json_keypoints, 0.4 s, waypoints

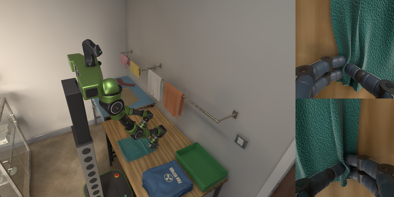R 481 -104 16, 0 8 -100, 100 0 0, 0, tips 0 -7 140, 12 8 143, -12 8 143. L 484 108 16, 1 -9 -100, -100 -1 0, 0, tips 0 8 141, 12 -8 143, -12 -9 143. Base. Camera -160 -1107 1349, 41 73 -54, 88 -48 3
{"right": {"points": [480.3, -114.4, 135.4, 470.8, -104.2, 15.8, 490.8, -104.2, 15.9], "thumb": [0.0, -6.9, 140.3], "index": [11.5, 7.6, 142.9], "middle": [-11.5, 7.8, 142.9]}, "left": {"points": [483.1, 119.3, 135.6, 473.7, 108.4, 16.1, 493.7, 108.5, 16.2], "thumb": [0.0, 8.4, 141.2], "index": [11.5, -7.6, 143.5], "middle": [-11.5, -9.1, 143.2]}, "base": [0.0, 0.0, 0.000]}

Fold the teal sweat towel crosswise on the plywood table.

{"right": {"points": [477.9, -114.9, 132.5, 468.1, -104.7, 12.9, 488.1, -104.7, 12.9], "thumb": [0.0, 14.3, 126.7], "index": [11.5, -9.9, 134.0], "middle": [-11.5, -10.0, 133.9]}, "left": {"points": [480.9, 119.2, 133.0, 471.2, 108.4, 13.5, 491.2, 108.6, 13.5], "thumb": [0.0, -15.6, 127.2], "index": [11.5, 10.3, 134.1], "middle": [-11.5, 10.9, 134.2]}}
